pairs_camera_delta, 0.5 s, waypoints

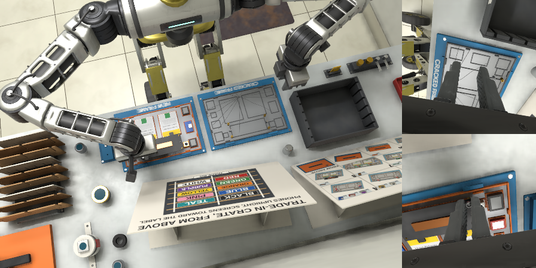R -176 67 989, 3 29 96, -97 23 -5, 8. L 244 -153 959, 2 29 96, 24 93 -28, 25. Base. Camera 989, -2 -29 -96

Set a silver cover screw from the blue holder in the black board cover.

R: position x=+0 y=+0 z=+1 rotation rx=+0.7 ry=+9.3 rz=+30.6 grip=-1 | L: rotation rx=+0.1 ry=+0.1 rz=+0.0 | base forward=+0 left=+0 turn_left=+0.0
